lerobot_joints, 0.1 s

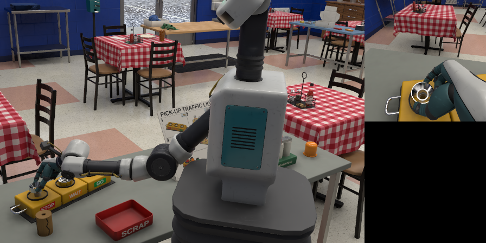R joints 35 -6 51 -26 -41 78, 694 -192 94, 45 35 -82, 62 -79 0, 29, tips 16 16 124, 15 75 125, 6 45 63, -11 43 56, -22 42 51. Torso joints 450. Base. Camera -22 951 854, 16 -92 -37, -98 -19 4
{"j1.pos": 35.4, "j2.pos": -5.8, "j3.pos": 51.1, "j4.pos": -26.2, "j5.pos": -40.8, "j6.pos": 78.0, "grip.pos": 30, "thumb_x.pos": 16.3, "thumb_y.pos": 16.3, "thumb_z.pos": 124.2, "index_x.pos": 14.9, "index_y.pos": 74.9, "index_z.pos": 125.5, "middle_x.pos": 6.2, "middle_y.pos": 45.3, "middle_z.pos": 62.8, "ring_x.pos": -10.5, "ring_y.pos": 43.0, "ring_z.pos": 55.9, "little_x.pos": -22.0, "little_y.pos": 41.6, "little_z.pos": 51.2, "t1.pos": 450.0, "forward.pos": 0.0, "left.pos": 0.0, "turn_left.pos": 0.0}

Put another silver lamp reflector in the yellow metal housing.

{"j1.pos": 35.5, "j2.pos": -5.7, "j3.pos": 50.4, "j4.pos": -26.5, "j5.pos": -40.2, "j6.pos": 78.3, "grip.pos": 14, "thumb_x.pos": 17.2, "thumb_y.pos": 31.4, "thumb_z.pos": 121.5, "index_x.pos": 17.1, "index_y.pos": 59.2, "index_z.pos": 122.5, "middle_x.pos": 6.2, "middle_y.pos": 44.9, "middle_z.pos": 62.7, "ring_x.pos": -10.7, "ring_y.pos": 43.3, "ring_z.pos": 55.5, "little_x.pos": -21.6, "little_y.pos": 41.6, "little_z.pos": 51.2, "t1.pos": 450.0, "forward.pos": 0.1, "left.pos": 0.0, "turn_left.pos": 0.0}
